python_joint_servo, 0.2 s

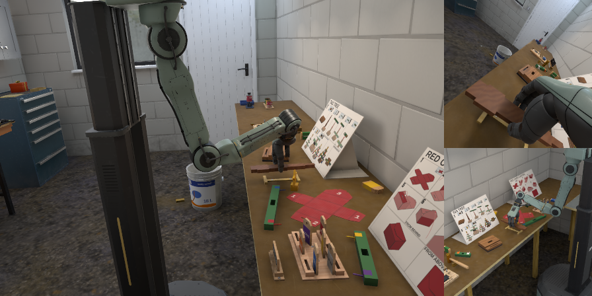R joints -20 7 104 36 -97 -65, 448 268 69, 1 0 -100, -8 100 0, 35, tips 19 28 148, 31 82 150, 9 82 150, -14 51 68. Torso joints 675. Base. Camera 344 -1049 601, -10 94 -32, 99 9 -6
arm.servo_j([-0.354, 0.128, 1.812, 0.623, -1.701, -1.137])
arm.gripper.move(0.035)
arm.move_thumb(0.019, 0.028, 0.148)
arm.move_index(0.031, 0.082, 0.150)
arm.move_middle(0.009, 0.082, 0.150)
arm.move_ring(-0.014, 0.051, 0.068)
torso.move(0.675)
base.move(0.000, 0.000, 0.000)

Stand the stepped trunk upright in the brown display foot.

arm.servo_j([-0.361, 0.122, 1.833, 0.618, -1.694, -1.135])
arm.gripper.move(0.020)
arm.move_thumb(0.023, 0.064, 0.136)
arm.move_index(0.029, 0.063, 0.144)
arm.move_middle(0.008, 0.065, 0.143)
